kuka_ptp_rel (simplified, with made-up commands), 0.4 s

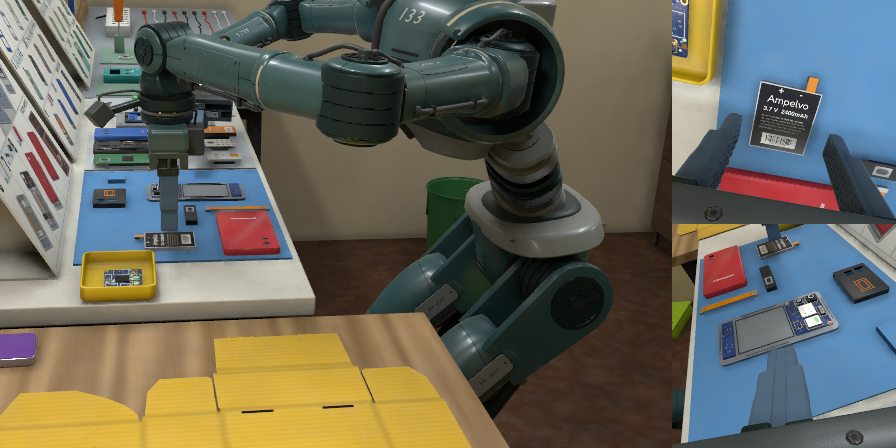R joints 74 64 -87 117 -53 33 -56, 418 -85 53, 13 88 -46, 99 -15 0, 0. L joints 95 47 -92 101 -86 91 -126, 465 208 44, 0 0 -100, -1 -100 0, 66. Torso joints 254. Base. Camera 507 1454 487, -19 -92 -34, -98 19 5

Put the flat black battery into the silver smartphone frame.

R: PTP_REL {A1 0.07, A2 -0.03, A3 -0.04, A4 0.03, A5 -0.08, A6 -0.03, A7 0.11}
L: PTP_REL {A1 -0.54, A2 0.29, A3 -0.20, A4 0.30, A5 -0.48, A6 -0.60, A7 -0.06}
L: GRIP(61.2)
